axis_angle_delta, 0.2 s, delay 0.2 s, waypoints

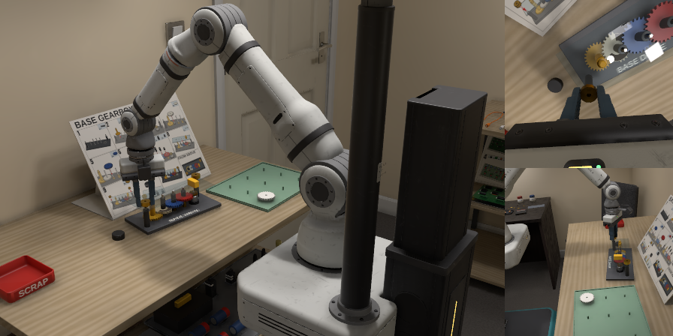R 626 9 851, -1 0 -100, -55 -83 1, 25. Base. Camera -466 941 1511, 57 -73 -37, -79 -61 0

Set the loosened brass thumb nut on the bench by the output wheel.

position: 0.0 0.0 0.2; rotation: 0.00 0.00 1.00 52.0; gripper: 0.0
base: 0.0 0.0 0.0
